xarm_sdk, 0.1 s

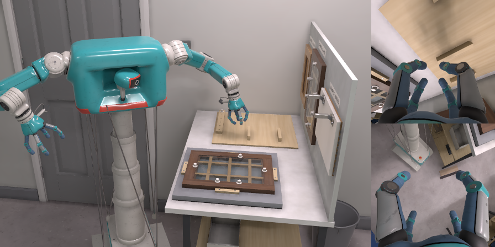R 392 -332 1069, -6 42 -91, 100 -3 -8, 112, tips 0 -63 123, 63 0 123, 0 62 123, -63 0 123. L 104 586 922, 8 23 -97, -99 15 -5, 38, tips 0 26 123, 26 0 123, 0 -26 123, -25 0 123. Base. Camera 1846 -202 1769, -88 25 -41, 28 96 -1
right.set_servo_cartesian([391.8, -331.8, 1068.6, -175.1, -24.5, 86.5])
right.set_gripper_position(752)
right.move_thumb(0.0, -62.6, 122.9)
right.move_index(62.8, 0.0, 123.1)
right.move_middle(0.0, 62.3, 122.9)
right.move_ring(-62.9, 0.0, 123.1)
left.set_servo_cartesian([104.2, 585.5, 922.1, -177.1, 14.0, -98.0])
left.set_gripper_position(256)
left.move_thumb(0.0, 25.7, 123.1)
left.move_index(25.8, 0.0, 123.2)
left.move_middle(0.0, -25.6, 123.2)
left.move_ring(-25.4, 0.0, 123.2)
base.move(0.0, 0.0, 0.0)

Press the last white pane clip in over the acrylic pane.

right.set_servo_cartesian([391.9, -331.9, 1068.3, -175.1, -24.5, 86.5])
right.set_gripper_position(754)
right.move_thumb(0.0, -62.6, 122.7)
right.move_index(62.5, 0.0, 123.1)
right.move_middle(0.0, 62.7, 122.9)
right.move_ring(-62.9, 0.0, 123.0)
left.set_servo_cartesian([52.0, 595.9, 922.0, -179.9, 14.1, -95.1])
left.set_gripper_position(259)
left.move_thumb(0.0, 25.4, 123.1)
left.move_index(25.5, 0.0, 123.3)
left.move_middle(0.0, -26.0, 123.3)
left.move_ring(-26.1, 0.0, 122.8)
base.move(-0.1, 0.0, 0.0)
